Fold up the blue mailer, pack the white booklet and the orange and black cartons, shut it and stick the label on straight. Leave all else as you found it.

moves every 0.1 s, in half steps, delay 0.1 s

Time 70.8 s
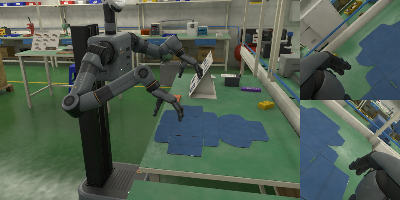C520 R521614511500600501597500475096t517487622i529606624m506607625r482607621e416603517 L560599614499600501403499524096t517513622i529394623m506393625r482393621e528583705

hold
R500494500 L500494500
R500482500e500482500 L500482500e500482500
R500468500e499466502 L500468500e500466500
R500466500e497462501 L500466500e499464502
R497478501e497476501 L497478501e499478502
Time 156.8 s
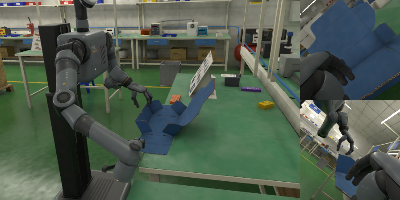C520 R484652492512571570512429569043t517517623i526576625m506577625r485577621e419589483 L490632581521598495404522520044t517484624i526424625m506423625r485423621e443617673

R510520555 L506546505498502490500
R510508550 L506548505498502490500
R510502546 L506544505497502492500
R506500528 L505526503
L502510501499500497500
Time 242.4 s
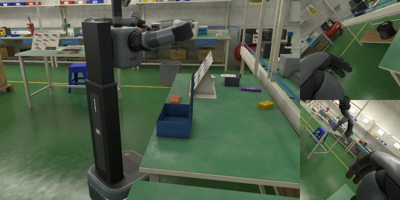C520 R550568705493593537483463591052t517512623i527581625m506581625r484581621e545531580 L502566800507599508434510425088t516506623i528401625m506401625r483401621e385530773

B543495419
B542495422
B541496426
B538496432
B536496436
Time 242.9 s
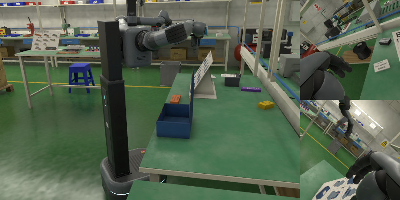C520 R581568681506593537514463592052t517512623i527581625m506581625r484581621e533531563 L567566787509599505413510451088t516506623i528401625m506401625r483401621e454530801

B533496439
B530497446
L497498501 B527497452
R497498501 B524497459
B520498465
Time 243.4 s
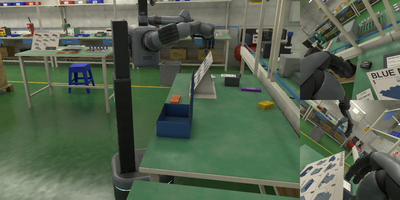C520 R596568660513593535533463587052t517512623i527581625m506581625r484581621e524531556 L605566767510599503405510471088t516506623i528401625m506401625r483401621e497530805

B516498474
L496498500 B512498481
L495498502 B508498486
R498500504 B504498494
hold
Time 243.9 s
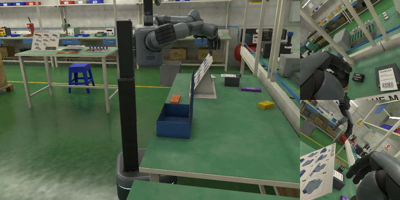C520 R601568654516593534539463584052t517512623i527581625m506581625r484581621e521530554 L616566759510599502403510478088t516506623i528401625m506401625r483401621e512530805

hold
R498498499
hold
hold
L500500500
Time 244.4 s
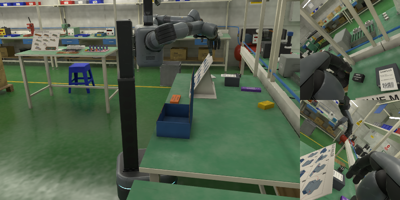C520 R600568654516593534539463584052t517512623i527581625m506581625r484581621e522531554 L616565759510599502403510477088t516506623i528401625m506401625r483401621e511530805

hold
hold
L503506504 B500500500
L513534522499506502500
L527564543501512503500
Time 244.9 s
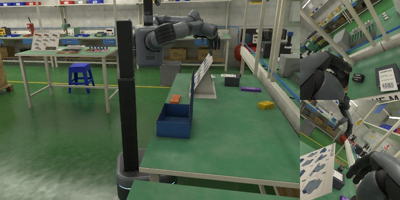C520 R600568653516593534539463584052t517512623i527581625m506581625r484581621e521531554 L617567760510599502403510478088t516506623i528401625m506401625r483401621e512530805

L533580555501514503500
L533582555498514504500
L533580555498514504500
L533580553501516503500
L533582555502514501500
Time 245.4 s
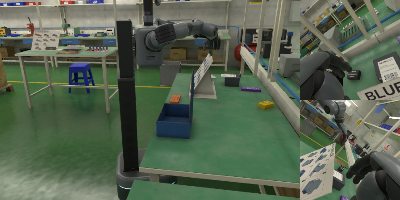C520 R600568654516593534539463584052t517512623i527581625m506581625r484581621e521531554 L625588774506600500401506492088t516506623i528401625m506401625r483401621e512535806

L533582555501514503500
L533580555501514503500
L533578555499514502500
L531580554499514502500
L531582554501514503500
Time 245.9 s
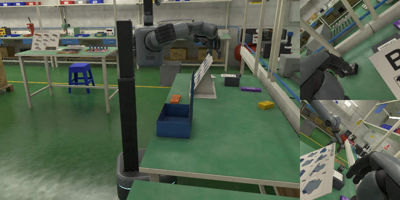C520 R600568654516593534539463584052t517512623i527581625m506581625r484581621e521531554 L635613790503600499400503507088t516506623i528401625m506401625r483401621e521549805

L533580555501514503500e546540485
L531574549501512503500
L520544531502508501500
L506514510
L499498502
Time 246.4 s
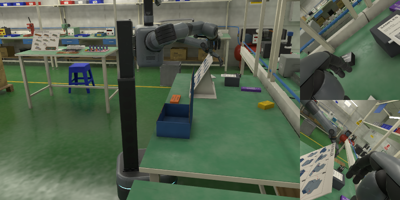C520 R601568654516593534539463584052t517512623i527581625m506581625r484581621e521531554 L641628800500600499401500516088t516506623i528401625m506401625r483401621e530557802

hold
hold
hold
hold
L501500503
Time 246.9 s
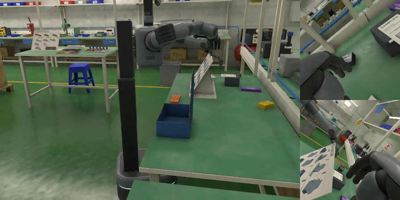C520 R601568654516593534539463584052t517512623i527581625m506581625r484581621e521531554 L641628800501600500401501516088t516506623i528401625m506401625r483401621e530557802

hold
hold
hold
L490524511500484500500
L479548523500468500500
L474558529498462499500
